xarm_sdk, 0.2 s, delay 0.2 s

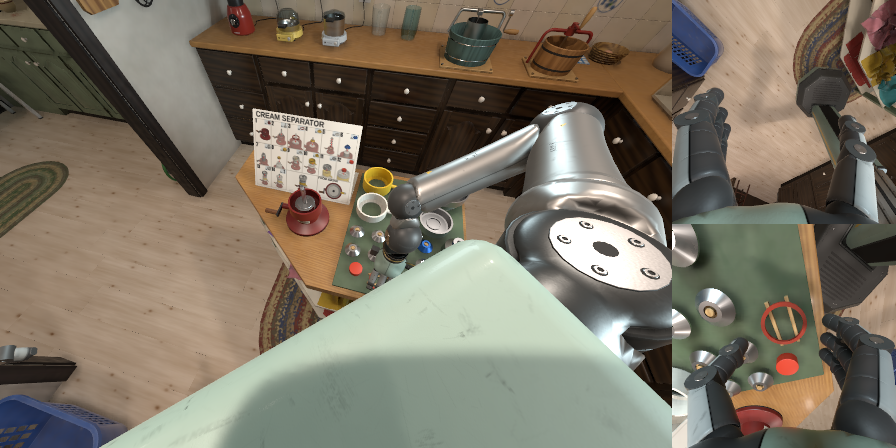R 255 -276 80, 0 1 -100, -56 83 1, 85, tips 0 -52 145, 23 51 147, 0 51 147, -23 51 147. L 348 438 365, 0 0 -100, 0 -100 0, 126, tips 0 76 145, 23 -74 147, 0 -74 147, -23 -74 147. Base. Head -29 57. Camera 114 -33 740, 47 -26 -84, -48 -88 0
right.set_servo_cartesian([254.7, -276.3, 79.6, 179.5, 0.1, -145.7])
right.set_gripper_position(574)
right.move_thumb(0.0, -52.2, 145.2)
right.move_index(23.0, 50.8, 147.0)
right.move_middle(0.0, 50.6, 146.8)
right.move_ring(-23.0, 50.8, 147.0)
left.set_servo_cartesian([347.8, 437.5, 364.7, 179.9, 0.1, 0.0])
left.set_gripper_position(850)
left.move_thumb(0.0, 75.7, 144.9)
left.move_index(23.0, -74.1, 146.5)
left.move_middle(0.0, -74.1, 146.5)
left.move_ring(-23.0, -74.1, 146.5)
base.move(0.0, 0.0, 0.0)
head.move(-28.6, 57.3)

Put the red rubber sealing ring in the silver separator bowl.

right.set_servo_cartesian([255.1, -275.5, 61.8, 179.8, -0.1, -145.8])
right.set_gripper_position(581)
right.move_thumb(0.0, -53.3, 144.9)
right.move_index(23.0, 51.1, 147.0)
right.move_middle(0.0, 51.0, 146.8)
right.move_ring(-23.0, 51.2, 147.0)
left.set_servo_cartesian([348.2, 438.0, 364.6, 179.9, 0.1, 0.0])
